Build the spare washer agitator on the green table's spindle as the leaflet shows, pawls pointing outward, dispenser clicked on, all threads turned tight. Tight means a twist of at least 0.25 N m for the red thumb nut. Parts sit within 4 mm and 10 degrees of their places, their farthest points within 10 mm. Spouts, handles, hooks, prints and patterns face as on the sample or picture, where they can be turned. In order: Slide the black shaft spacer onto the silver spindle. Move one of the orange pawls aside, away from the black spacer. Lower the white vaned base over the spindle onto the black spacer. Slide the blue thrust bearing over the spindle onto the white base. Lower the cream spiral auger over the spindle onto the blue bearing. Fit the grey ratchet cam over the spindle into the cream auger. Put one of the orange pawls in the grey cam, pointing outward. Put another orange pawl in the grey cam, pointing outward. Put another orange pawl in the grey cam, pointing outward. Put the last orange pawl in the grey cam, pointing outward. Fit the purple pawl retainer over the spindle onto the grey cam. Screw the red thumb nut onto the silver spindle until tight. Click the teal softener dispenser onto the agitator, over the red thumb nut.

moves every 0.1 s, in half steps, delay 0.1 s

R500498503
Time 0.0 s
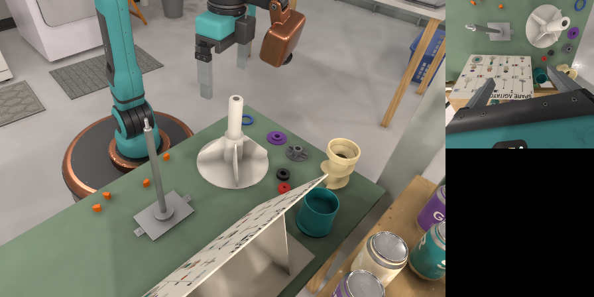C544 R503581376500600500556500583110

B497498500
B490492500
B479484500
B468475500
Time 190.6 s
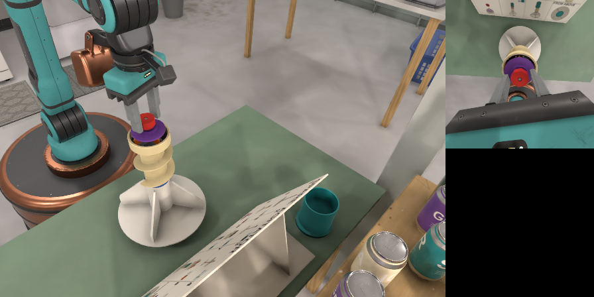C544 R465602371500600500449500414043

R499496501500414500500
R499496501499384499500
R499496501499366499500
R500498503499356499500
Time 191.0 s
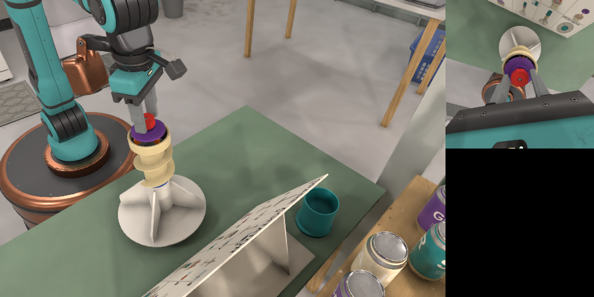C544 R465602371500600500483500402043

R500498503500354500500
R500498503499352501500
R499498501500352500500
R497498503499352499500
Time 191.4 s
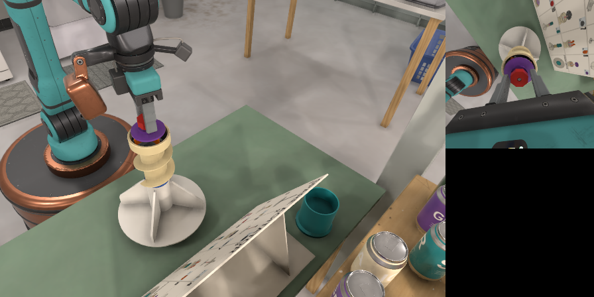C544 R465602371500600500555500417043

R497498503499352499500
R499498501499352499500
R499496501499352499500
R499496501500352500500
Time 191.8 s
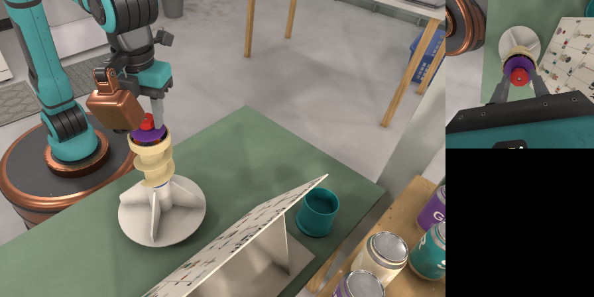C544 R465602371500600500598500480043

R499496501500354500500
R500498503500354500500
R500498503500354500500
R500498503500352500500
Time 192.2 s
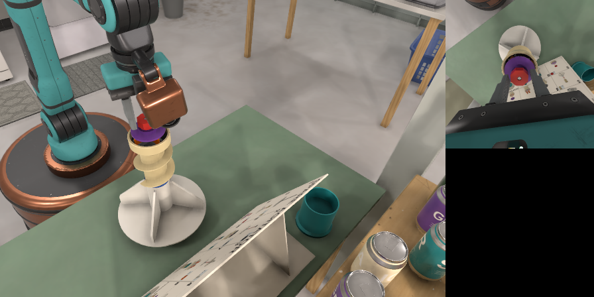C544 R465602371500600500584500554043

R499498501500352500500
R499498501501352499500
R499498501501352499500
R499498501501352499500
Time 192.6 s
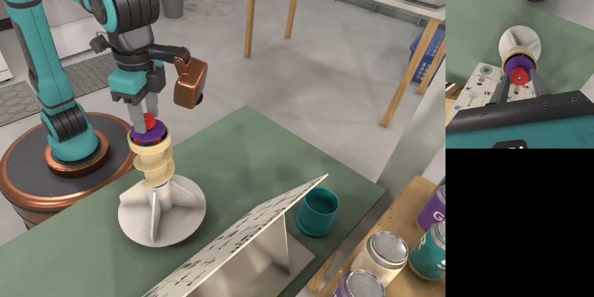C544 R465602371500600500522500598043

R499496501500352500500
R497496503500352500500
R499496504500352500500
R500498503500352500500
